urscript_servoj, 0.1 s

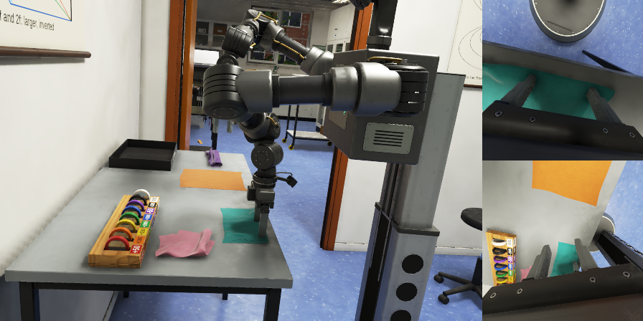R joints 118 24 -113 117 -68 18 58, 468 -169 242, 0 1 -100, -84 -54 -1, 44. L joints 86 2 -120 123 -65 -19 33, 328 73 13, 0 0 -100, -10 100 0, 94. Torso joints 800. Base. Camera 406 1113 464, -1 -97 -25, -100 -1 9
servoj([2.0655, 0.4183, -1.9758, 2.0336, -1.1901, 0.3170, 1.0119]) # right
rq_move(154) # right
servoj([1.5085, 0.0428, -2.1003, 2.1404, -1.1428, -0.3348, 0.5680]) # left
rq_move(36) # left
set_torso([0.800])
set_base([0.000, 0.000, 0.0000])

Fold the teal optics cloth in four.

servoj([2.0656, 0.4171, -1.9757, 2.0317, -1.1904, 0.3180, 1.0112]) # right
servoj([1.5058, 0.0506, -2.1038, 2.1420, -1.1402, -0.3402, 0.5598]) # left
